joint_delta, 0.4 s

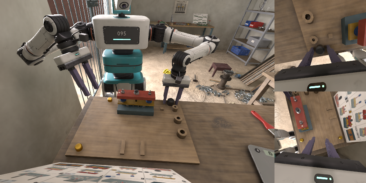R joints 73 41 -49 111 -95 100 3, 465 -131 1065, 19 32 -93, 87 -50 1, 47. L joints 80 63 -85 119 -96 88 45, 391 272 915, 0 -1 -100, -18 -98 1, 58. Torso joints 385. Base. Camera 920 21 1390, -80 8 -60, 8 100 3

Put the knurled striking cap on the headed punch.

L499500500500499499500460 B500500500
